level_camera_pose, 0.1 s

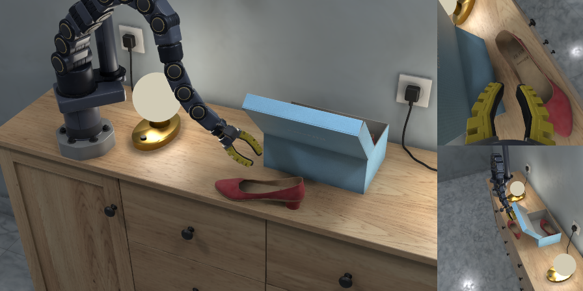R 48 930 1312, 72 68 -14, -67 62 -41, 19. Camera 1052, -2 57 82, 100 3 0
R512733578572568486433562459019

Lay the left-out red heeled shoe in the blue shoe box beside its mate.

R514737579572567484449537423018
